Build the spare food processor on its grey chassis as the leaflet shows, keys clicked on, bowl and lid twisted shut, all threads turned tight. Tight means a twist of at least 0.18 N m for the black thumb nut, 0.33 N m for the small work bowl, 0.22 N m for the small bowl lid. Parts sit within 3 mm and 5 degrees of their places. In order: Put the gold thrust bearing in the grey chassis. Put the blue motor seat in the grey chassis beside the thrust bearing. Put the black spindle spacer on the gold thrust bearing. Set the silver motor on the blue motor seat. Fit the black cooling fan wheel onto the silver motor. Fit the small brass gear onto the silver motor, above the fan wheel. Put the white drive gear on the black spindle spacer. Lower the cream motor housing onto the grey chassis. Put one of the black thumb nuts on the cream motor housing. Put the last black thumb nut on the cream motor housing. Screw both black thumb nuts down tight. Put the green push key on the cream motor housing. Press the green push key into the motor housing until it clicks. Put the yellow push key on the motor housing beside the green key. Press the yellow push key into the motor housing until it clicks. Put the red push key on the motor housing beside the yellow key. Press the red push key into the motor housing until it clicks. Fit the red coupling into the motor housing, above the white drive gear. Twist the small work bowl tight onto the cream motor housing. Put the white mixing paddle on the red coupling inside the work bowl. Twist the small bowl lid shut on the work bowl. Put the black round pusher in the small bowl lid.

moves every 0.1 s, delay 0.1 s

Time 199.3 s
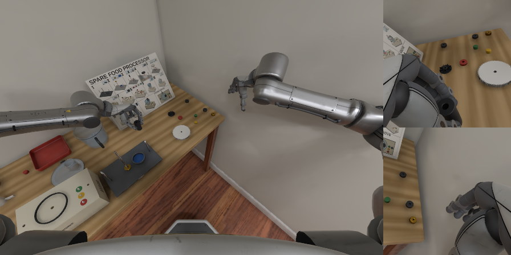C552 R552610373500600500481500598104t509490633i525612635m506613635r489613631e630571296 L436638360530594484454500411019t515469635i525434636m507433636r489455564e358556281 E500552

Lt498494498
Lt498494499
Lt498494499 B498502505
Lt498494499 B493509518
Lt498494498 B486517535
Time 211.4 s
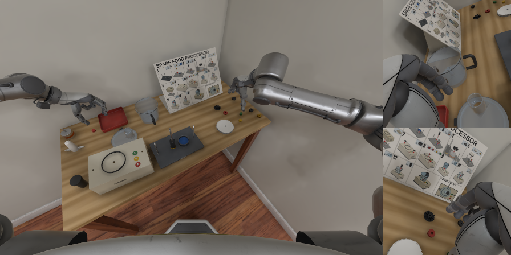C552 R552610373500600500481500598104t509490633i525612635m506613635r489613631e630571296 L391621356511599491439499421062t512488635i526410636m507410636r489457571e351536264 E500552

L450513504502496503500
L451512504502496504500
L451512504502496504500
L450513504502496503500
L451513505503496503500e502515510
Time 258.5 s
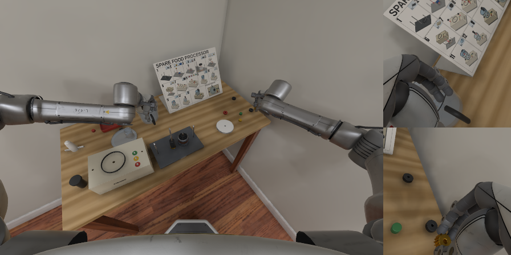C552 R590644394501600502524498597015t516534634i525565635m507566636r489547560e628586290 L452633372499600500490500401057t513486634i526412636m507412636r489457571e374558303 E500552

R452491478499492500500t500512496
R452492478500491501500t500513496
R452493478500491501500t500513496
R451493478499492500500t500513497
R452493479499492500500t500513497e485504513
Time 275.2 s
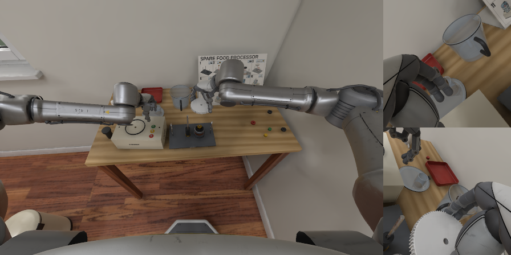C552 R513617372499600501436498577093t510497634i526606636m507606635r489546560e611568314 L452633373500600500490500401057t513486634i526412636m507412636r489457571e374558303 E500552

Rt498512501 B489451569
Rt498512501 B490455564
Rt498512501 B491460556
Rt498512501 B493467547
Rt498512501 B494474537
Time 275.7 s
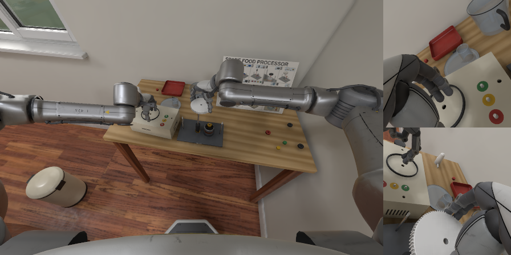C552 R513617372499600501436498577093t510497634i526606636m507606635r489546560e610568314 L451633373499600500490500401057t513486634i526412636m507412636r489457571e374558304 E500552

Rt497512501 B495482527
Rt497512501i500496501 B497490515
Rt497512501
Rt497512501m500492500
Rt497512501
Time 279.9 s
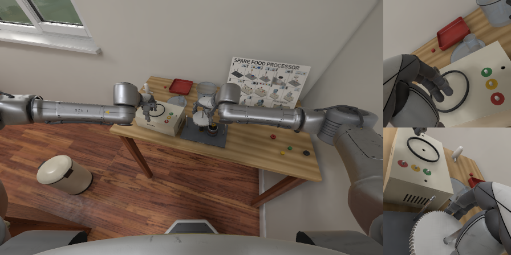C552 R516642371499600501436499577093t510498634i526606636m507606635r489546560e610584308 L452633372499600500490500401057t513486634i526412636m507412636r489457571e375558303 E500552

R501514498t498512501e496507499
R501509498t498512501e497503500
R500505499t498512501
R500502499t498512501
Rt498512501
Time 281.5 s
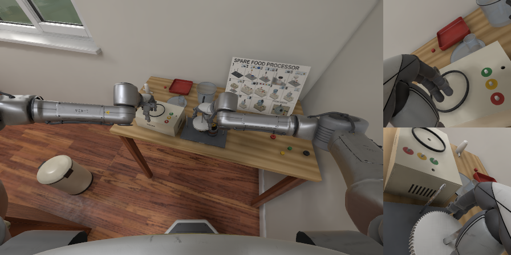C552 R516648371499600501436498577101t509493634i526609636m507611636r489546560e609587307 L452633372499600500490500401057t513486634i526412636m507412636r489457571e375558303 E500552

Rr500497507
R501496498t500499500i500505498r500499506
R501488498i500506498r500500504
R501481499i500507498r500501503
R500480499i500505498
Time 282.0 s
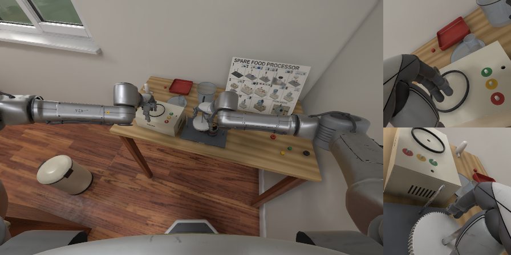C552 R516645371499600502436498577104t509490633i525609636m507612636r489543570e610584307 L452633372500600500490500401057t513486634i526412636m507412636r489457571e375558303 E500552

R500484499i500502499m499500500
hold
hold
hold
hold
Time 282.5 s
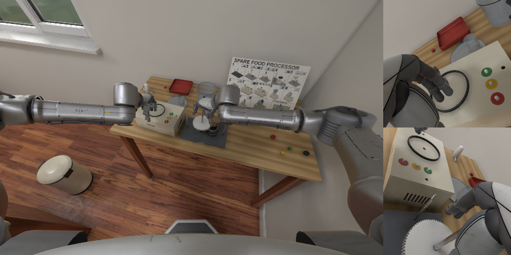C552 R516640371499600501436498577104t509490633i525608636m507612636r489544571e610582308 L452633372500600500490500401057t513486634i526412636m507412636r489457571e375558303 E500552

R500485499t501505501i501502499m500497500 L496499500500495499500t500501500i500499500m500499500
R499470500t501509501i501498499m500494500 L491499502501490499500
R496459503500501500500t502511501i501495499m500491500 L487499504501487498500
R493456507499502501500t502511500i500494499m500490500 L485499506501484498500
R486459515498503502500t502510500i500493499m500489500e485474518 L484499506501482498500
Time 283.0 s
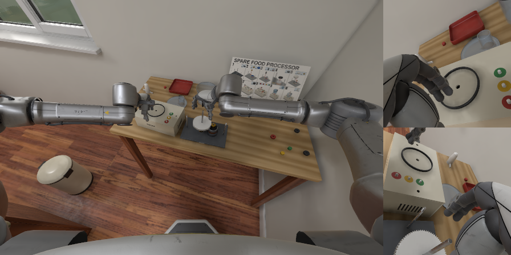C552 R514625373498600501437498578084t511502634i526602636m506603635r489544571e610574312 L447633375502600501509500400059t512487634i526412636m507411636r489457571e374560302 E500552

R479469522498505502500t502509500i500492500m500489500 L484499506502483498500
R473486529497506503500t501504500i500490500m500489500 L484500506502483498500
R470502532497506504500t501503500i500495500m500495500 L484500506501482498500e503504502
R470513532498506504500t500503500i500496500m500497500 L484499505501483498500e503501503
R472518530499506503500t500499500i500499500 L485499505501483498500
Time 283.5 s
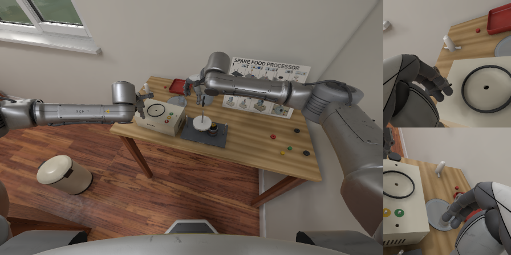C552 R500620389492600495445500584064t512511634i526591635m506590636r489544571e593570321 L438633378507600504540501409059t512487634i526412636m507411636r489457571e374562301 E500552

R476524527499506503500t500509500i500495500m500494499r500500499 L485499505501483498500
R479527523499505503500t500501500i500499500m500499500r500500501 L485499505501483498500
R486529515500504502500t500505500i500497500m500498500r500499500 L486500505501483498500
R494526507t500498500i500501500m500502500r500500501 L486500505501483498500
R499516501501501501500t500498500 L489502504501486499500
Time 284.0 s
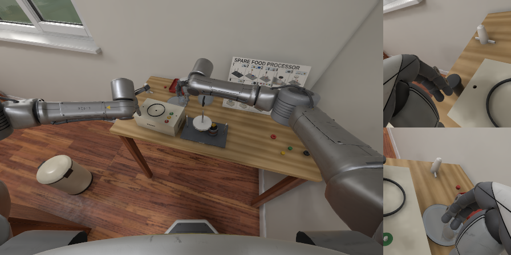C552 R490633399488599493452500588056t513515634i526588636m506587635r489543571e578578324 L430634382510599508567500426059t512487634i526412636m507411636r489457571e375564302 E500552

Ri500501500 L493504503501490499500
L497504500501495500500
hold
hold
hold
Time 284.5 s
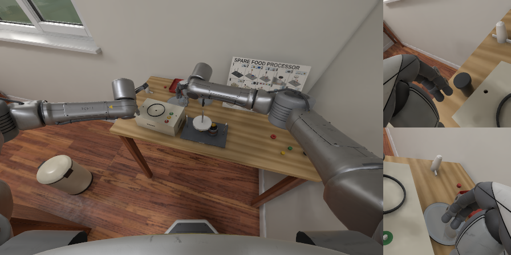C552 R490635400488599494452500588059t512513634i526589636m506588635r489544572e577579323 L427635383509599510574500433059t512487634i526412636m507411636r489457571e376566302 E500552

hold
hold
R502499499 L502498499
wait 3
R499511499 L499511499e503503502
R497523500500499500500 L496522499500499500500
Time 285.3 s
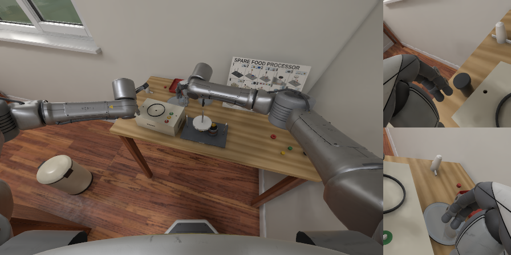C552 R490635400488599494452500588059t512513634i526589636m506588635r489544572e576580323 L427635383509599511574500433059t512487634i526412636m507411636r489457571e376567302 E500552

R497527500 L496525499
R499522500e490509498 L498523499
R500520498e491508498 L501520498
R502518498 L502517498
R502511498 L501510499
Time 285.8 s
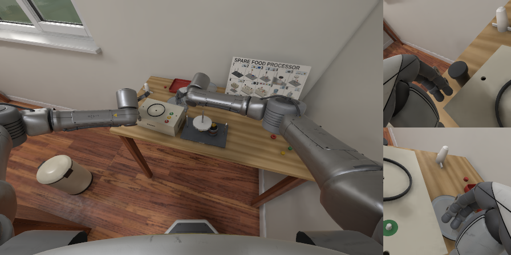C552 R489649400488599493451500587059t512513634i526589636m506588635r489544572e573586321 L426649383509599510574500433059t512487634i526412636m507411636r489457571e378573302 E500552

hold
hold
hold
R497499497 L505498500
R493499496 L508499502
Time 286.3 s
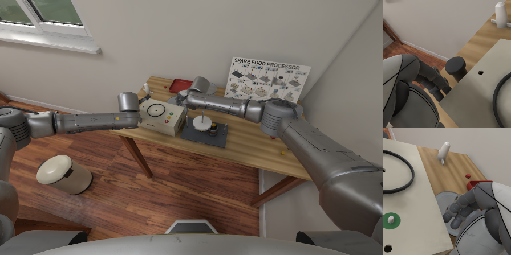C552 R488651400488599494451500587059t512513634i526589636m506588635r489544572e572587321 L426651384509599510575500433059t512487634i526412636m507411636r489457571e378574302 E500552

R494499496 L508499502
R496498497 L506499501
R496498497 L505498500
R496498497 L505498500
hold
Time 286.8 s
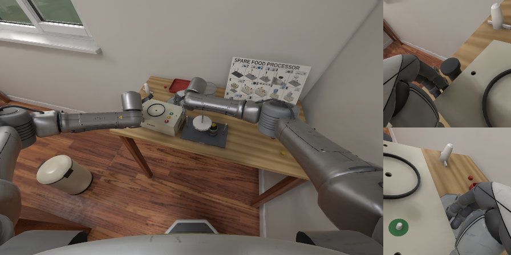C552 R485651399488599493451500587062t512511634i525589636m506588635r489544572e570587321 L429651384509599510575500433060t512487634i525409636m507411636r489457571e380575303 E500552

Rt501503500 Li500503500
R499499498t500506500i500498500m500498500r500500499
Rt501512499i500495499m500495499r500500497 Li500504500
R499496498t501518498i500492499m500492499 L503496499i501505500
R499485498t501517498m500495499r500500497 L504485499
R499471498t500512499r500500497 L504471499i501506500e498484504
R500460497t500507499i500495500m500501500r500500497 L505460498
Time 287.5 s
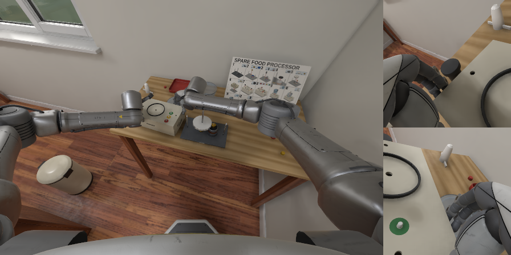C552 R485647399488599494451500587054t513514634i525588635m506581634r489544568e572584322 L429647384509599510575500434061t512487634i525408636m507411636r489457571e379572303 E500552

R501456496t500505500i500496500m500503501r500500497 L506456498i501508500
R502455496t500504500i500497500r500500497e507475508 L508455498i501508499
R504455496t500504500i501498500m500503501r500501498e508473508 L509455497
R507456496t500504500i501499500r500501500 L512456496i500508499
R509456495t500504500i501500500r500500502 L514457496500500500500i500508500e504478508
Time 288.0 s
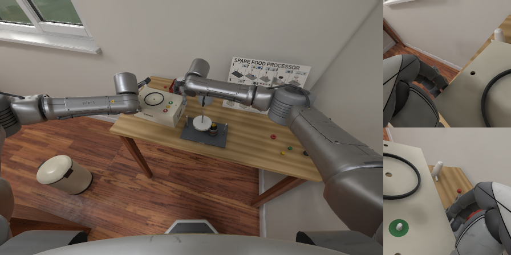C552 R487625398488599494451499587058t512511634i525587635m506585635r489544564e578573325 L431625383509599511575500434061t512488634i526409635m507411636r489457571e377561305 E500552

R512457494500499500500t500504500r500500503 L518458494i500508500
R516459492t500504500m500501500r500499503 L521459493500500500500i500509500
R521462491499499500500t500504500r500500503 L526462491t500498500
R525466490499498500500t500504500 L531466490500500500500
R530472489t500505500 L536472488499499500500i501509499
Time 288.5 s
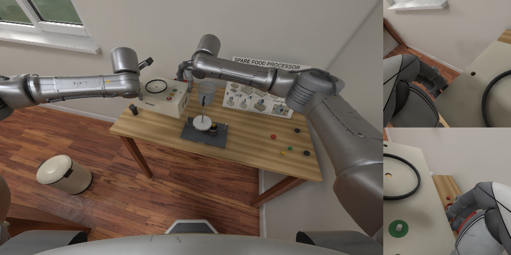C552 R496605395489599494450499587061t512510634i525587635m506586635r489544568e590562324 L440605380509599511576500435061t512489634i525410635m507411636r489457571e381552309 E500552

R534478489t500508500m500498500e529486491 L539478487e525490520
R537485488499498501500t501513499i500497500m500497499r500500497e530490489 L542485486500499500500t501497500e528483520
R538489487t501514499m500497499e532492486 L544490484e531476521
R538493486499498500500t500511499r500500497 L544492484500499500500t501496500e532474520
R538494486t500508499i500497500m500501500r500501497 L544493484e536473519
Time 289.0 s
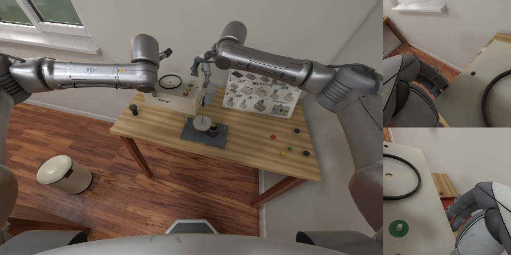C552 R515597390488599494448499585058t512511634i525587635m506583634r489544566e608557317 L460597373508599511578500437061t512488634i526410635m507411636r489457571e395543319 E500552

R538495487499499500500t500506500i500498500 L544495484500499500500i500510500e540471518
R537498487499498500500t500506500m500502501r500501500 L543498484e540478516
R537503487t500505500i501499500r500499502 L542502485t501496500e540482514
R535507488500499500500t500505500i501500500r500499503 L540507486500499499500i500511499e541490513
R531515488500499500500t500505500m500501500r500499503 L536515487e538504512
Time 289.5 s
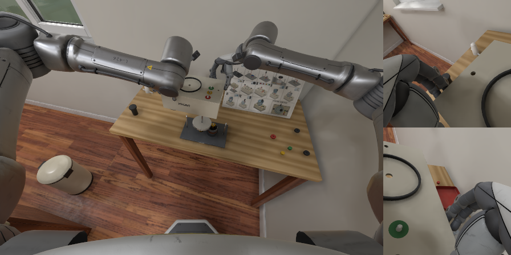C552 R536598384489599493446500584061t512509634i525587635m506585635r489545565e623556305 L481598366508599511579500439061t512488634i526410636m507411636r489457571e415531327 E500552

R526523490499499500500t500505500 L530523488e531515510
R518529492499499500500t500507500i500499500 L522529491500500500500
R510533494t500511500i500498500m500498500r500500499 L514533494i500511499
R503536496t501514499i500497500m500497499r500501497 L507536496t501495500
R499536498t500512499 L503536498
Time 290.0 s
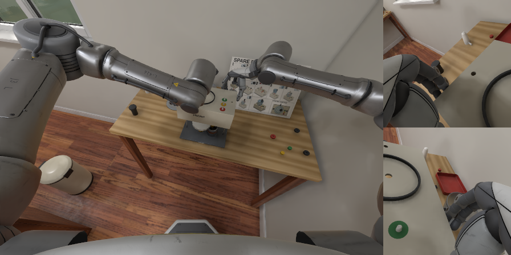C552 R548613380489599493444500583060t512510634i525587635m506585635r489544567e629563298 L493613361507599511580500440060t512488634i526411635m507411636r489457571e425542330 E500552

R497533498500500500500t500510499m500499500r500501497 L502533498i499511499
R496528497t500507500i500497500m500501501 L501528499e506518501
R497516497t500506500i500498500e495510502 L501516498
Rt500505500m500502500r500499501 L501504499
Rt500505500i501499500r500499503 L501498499501500499500
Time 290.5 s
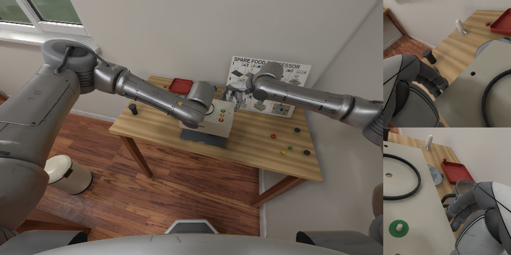C552 R548627380489599493444500583059t512510634i525587635m506584635r489545563e628569297 L494627361507599510580500440060t512487634i525411635m507411636r489457571e427549330 E500552

Rt500505500
Rt500504500r500500503 Li500511499
Rt500506500
Rt500508500i500498500m500499500r500500501
Rt500511499m500498500r500500498
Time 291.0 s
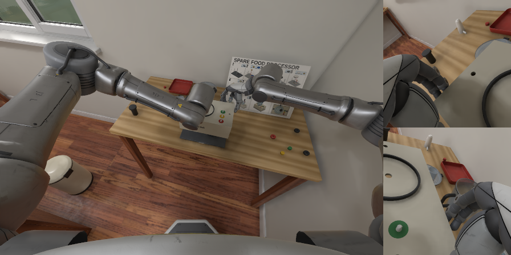C552 R548627380489599493444500583060t512510634i525587635m506585635r489544567e628569297 L494627361508599511580500440060t512487634i525411635m507411636r489457571e427549331 E500552

R496498498t500510499i500497500r500500497
R494499498t500509500 L499500498t501495499
R492500498500499500500t500507500i500498500m500501500r500501498 L498502498501500499500i501511498
Rt500506500r500501500
Rt500505500i501499500r500500501 L500499499t501495500
